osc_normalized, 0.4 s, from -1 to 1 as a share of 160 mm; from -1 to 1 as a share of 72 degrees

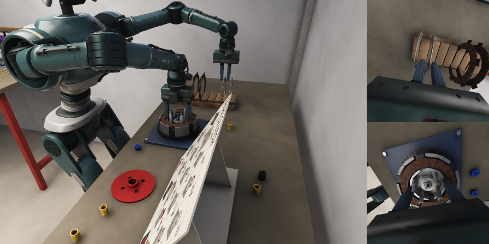R 421 0 76, 0 -1 -100, 100 0 0, 74. L 554 290 136, 0 0 -100, -100 -1 0, 17. Base. Camera 689 -748 531, -27 81 -52, 95 30 -3

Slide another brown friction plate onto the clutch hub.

[0.000, 0.000, 0.000, 0.000, 0.000, 0.000, -0.41, 0.001, 0.003, -0.031, 0.000, 0.000, 0.000, 0.68, 0.000, 0.000, 0.000]
